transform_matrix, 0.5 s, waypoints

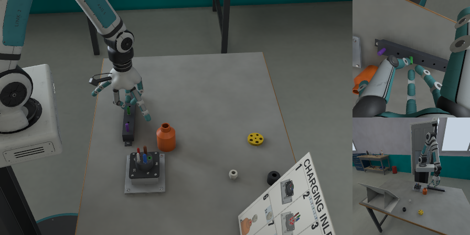R 382 166 84, 0 0 -100, 76 64 0, 17, tips 0 -17 147, 113 -37 129, 10 14 147, -10 14 146, -113 -37 129. Base. Camera 262 -932 1035, 18 70 -69, 96 -28 -3
matrix: -0.644 0.765 -0.004 0.382 0.765 0.644 0.004 0.166 0.005 0.000 -1.000 0.084; gripper: 0.017; thumb: 0.000 -0.017 0.147; index: 0.113 -0.037 0.129; middle: 0.010 0.014 0.147; ring: -0.010 0.014 0.146; little: -0.113 -0.037 0.129
base: 0.000 0.000 0.000

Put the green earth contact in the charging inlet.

matrix: -0.638 0.770 -0.005 0.381 0.770 0.638 0.003 0.165 0.005 -0.002 -1.000 0.065; gripper: 0.000; thumb: 0.000 -0.009 0.146; index: 0.114 -0.037 0.129; middle: 0.004 0.006 0.147; ring: -0.005 0.007 0.147; little: -0.113 -0.036 0.129
